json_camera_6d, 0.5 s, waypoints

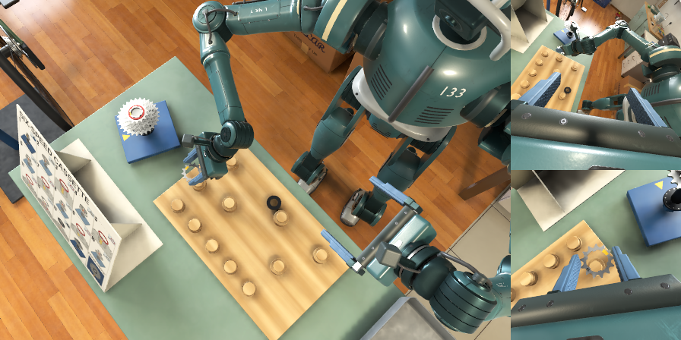R -169 3 1029, -61 40 68, -27 -92 29, 53. L 164 68 651, -50 -49 72, 67 -74 -5, 110. Base. Camera 1084, 2 -32 -95
{"right": {"position": [-0.169, 0.003, 1.029], "rotation": [-0.743, 0.002, -0.669, -0.266, -0.919, 0.292], "gripper": 0.053}, "left": {"position": [0.164, 0.068, 0.651], "rotation": [-0.557, -0.455, -0.695, 0.667, -0.744, -0.048], "gripper": 0.110}, "base": [0.000, 0.000, 0.000]}

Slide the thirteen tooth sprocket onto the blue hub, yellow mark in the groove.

{"right": {"position": [-0.248, -0.092, 0.999], "rotation": [-0.511, 0.356, -0.782, -0.744, -0.639, 0.195], "gripper": 0.042}, "left": {"position": [0.164, 0.067, 0.651], "rotation": [-0.557, -0.455, -0.695, 0.667, -0.744, -0.047], "gripper": 0.110}, "base": [0.000, 0.000, 0.000]}
